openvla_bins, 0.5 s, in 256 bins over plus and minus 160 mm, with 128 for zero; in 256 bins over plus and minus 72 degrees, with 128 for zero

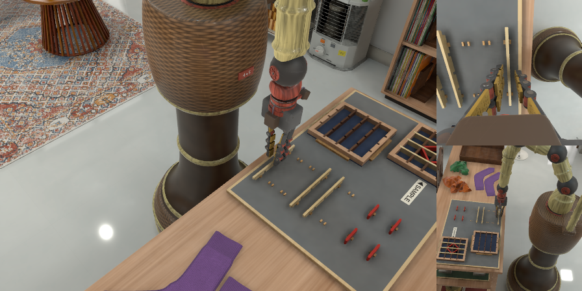R 156 21 1082, 0 70 71, -69 -51 50, 22. Base. Camera 843, 0 -70 -71

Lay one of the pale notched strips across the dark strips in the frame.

128 137 135 128 128 128 32 128 128 128
